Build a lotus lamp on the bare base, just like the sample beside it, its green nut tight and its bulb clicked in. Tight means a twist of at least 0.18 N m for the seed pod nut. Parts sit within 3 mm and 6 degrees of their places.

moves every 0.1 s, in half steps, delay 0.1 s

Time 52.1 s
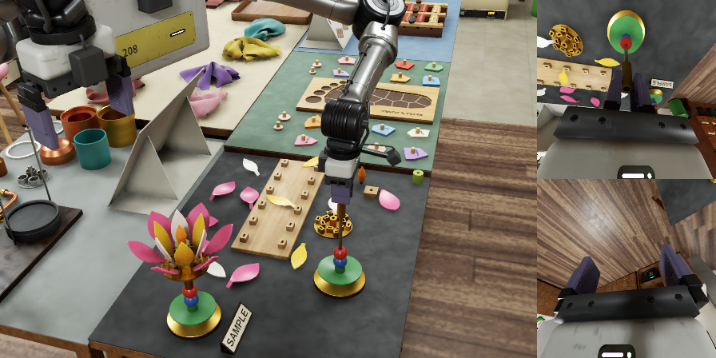C534 R441586407500600500569500573094e366570420 L530690506500600500468500405017e556619578

L500568500
L500564500
L500558500
L500546500
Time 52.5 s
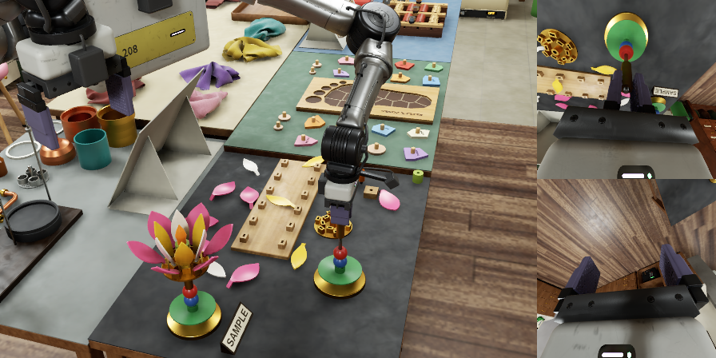C534 R440586407500600500569500573094e366570420 L530704506500600500468500405017e553626577

L500532500
L500516500
hold
hold
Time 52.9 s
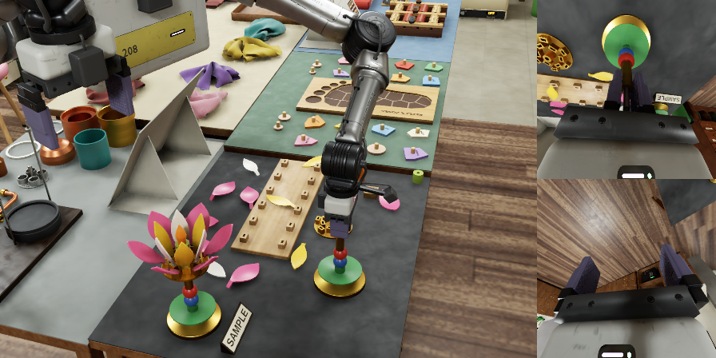C534 R441586407500600500569500573094e366570420 L530710506500600500468500405017e551628576

hold
L500502500502500500518
hold
hold
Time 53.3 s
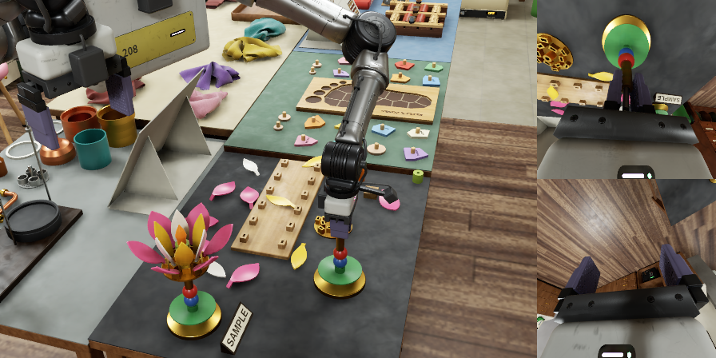C534 R441586407500600500569500573094e366570420 L530710506500600501468501405019e551628576

hold
hold
L500498500
hold
hold
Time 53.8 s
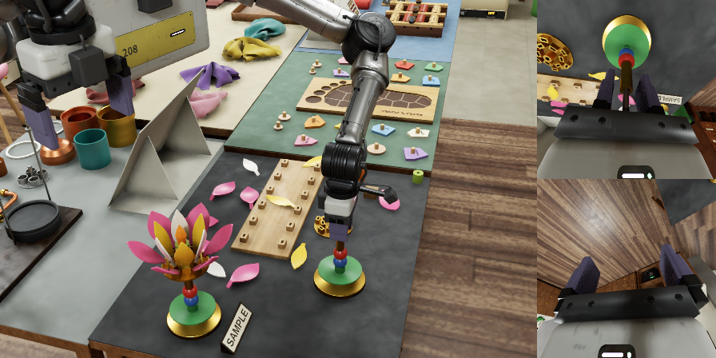C534 R440586407500600500569500573094e366570420 L530710506500600501468501405035e551628575

hold
L500474500e510480502
L500448500
L504432500
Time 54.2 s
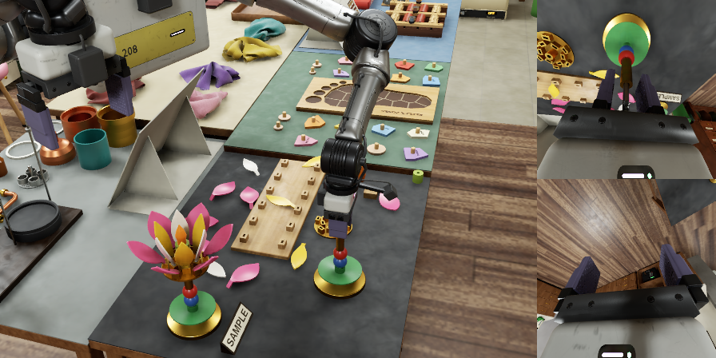C534 R440586407500600500569500573094e366570420 L530705506500600501468501405035e553625576

L500432502
L500442508500500500500
L501462518
L501492540
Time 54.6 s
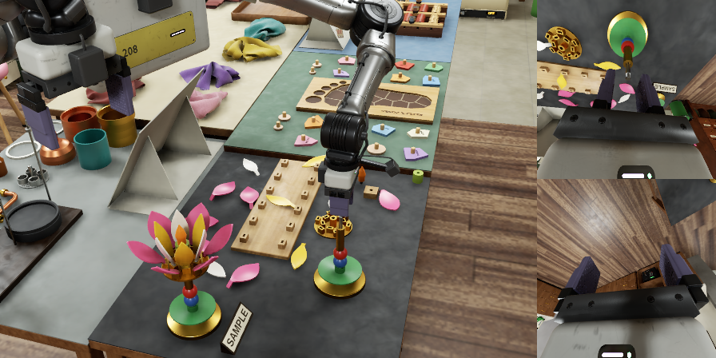C534 R441586407500600500569500573094e366570420 L530692507500600500468500405035e556619580

L502522562500502500500
L501550582500504500500
L503566594500504500500
L503574598500504500500
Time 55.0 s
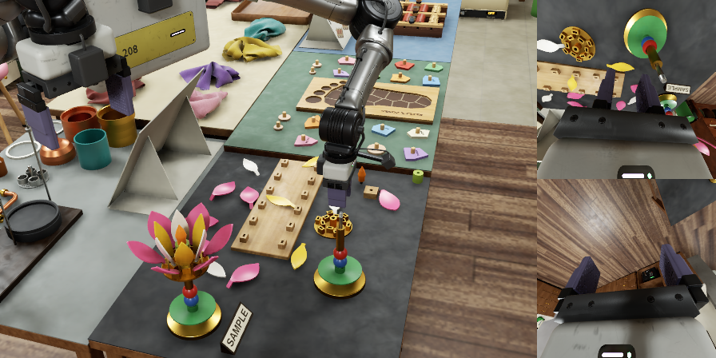C534 R440586407500600500569500573094e366570420 L530701524500600500466500406035e556621593

L503578596500504500500
L503582592500504500500
L503584588500504500500e486518552
L503584582500504500500
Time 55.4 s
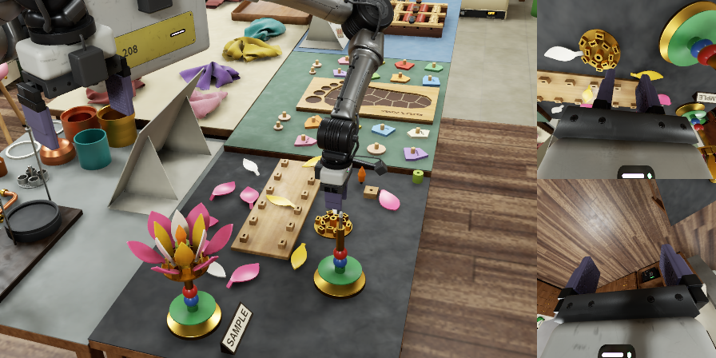C534 R440586407500600500569500573094e366570420 L530719544500600500463500407035e554626607

L504578568500504500500
L500566546
L499550526500502500500
L500526510
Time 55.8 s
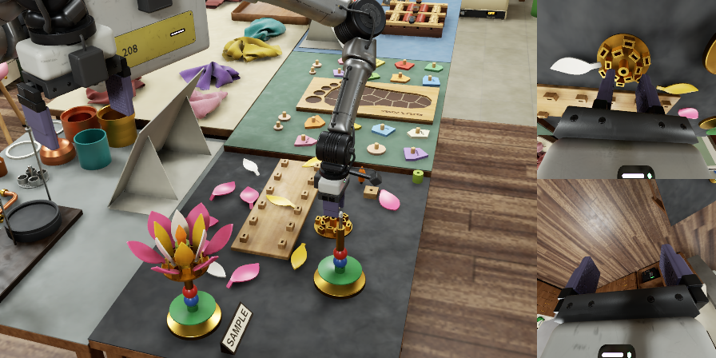C534 R440586407500600500569500573094e366570420 L531734555500600500461500408035e550631611

L500508502
hold
hold
L500512498
L502524498
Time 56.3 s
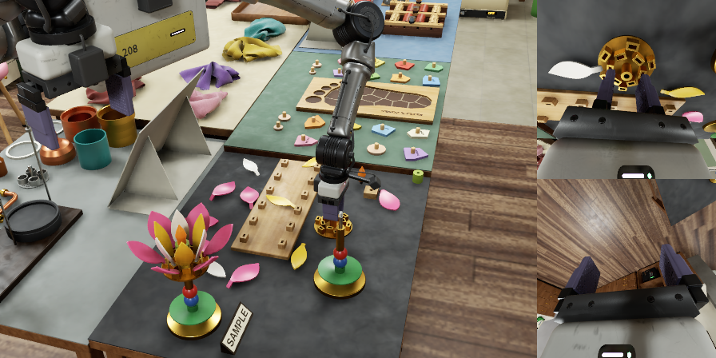C534 R441586407500600500569500573094e366570420 L531735556500600500461500408035e550632610

L500524500
L500520500498500500500
L500512500
hold
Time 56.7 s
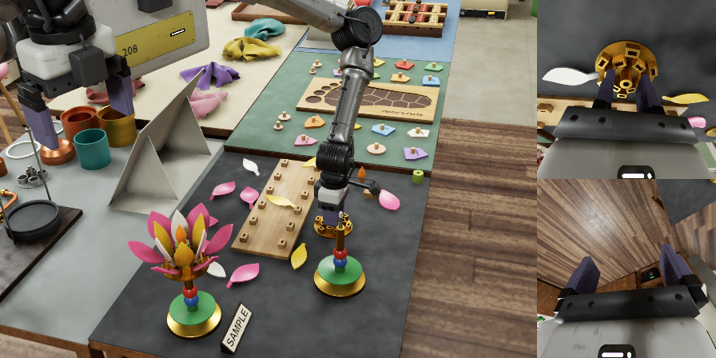C534 R441586407500600500569500573094e366570420 L531740556500600500461500408035e549635609

hold
hold
L500500500500500500478
hold
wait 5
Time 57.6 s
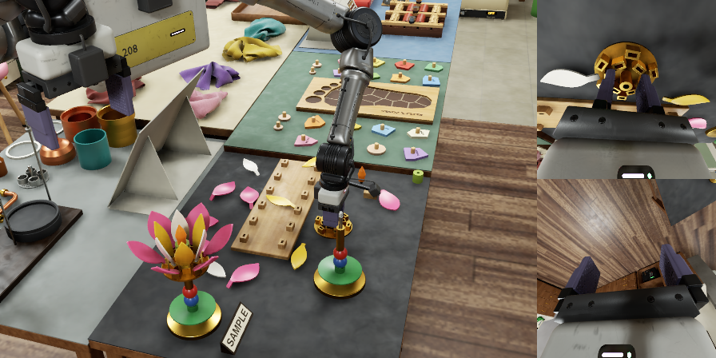C534 R440586407500600500569500573094e366570420 L531740556500600500461500408031e549635609

hold
hold
hold
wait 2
L496498492
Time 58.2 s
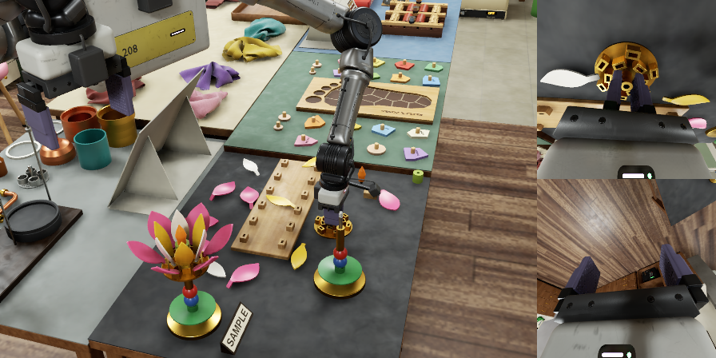C534 R440586407500600500569500573094e366570420 L531740556500600500461500408017e549635609

L491498486
L491498482
L493494486
L496472492
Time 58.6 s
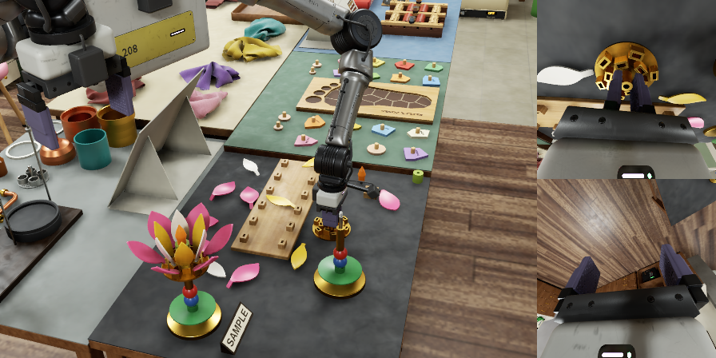C534 R440586407500600500569500573094e366570420 L529740553500600500461500408017e549636607

L498446498
L502424500
L502410492
L501398472500498500500
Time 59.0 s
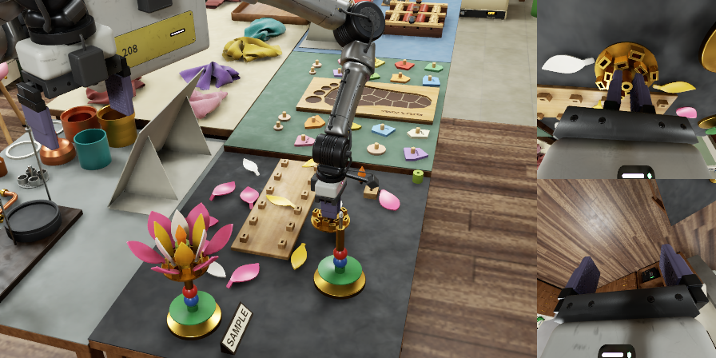C534 R440586407500600500569500573094e366570420 L529727552500600499461500408017e552628612

L502390452500496500500e524450489
L500394432500496500500
L501402418502496500500
L499412406502496502500
